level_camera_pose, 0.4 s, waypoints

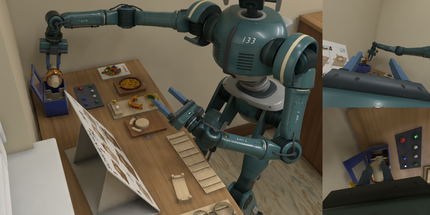R -465 846 1420, -18 98 -7, 94 19 27, 29. L 5 774 1094, -72 -41 55, 61 1 80, 78. Base. Camera 1007, 0 60 80, 100 1 0
R384712605482598493594519527029 L501694523428459555561501580078 B500500500

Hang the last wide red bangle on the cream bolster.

R382714605482598493595519524000
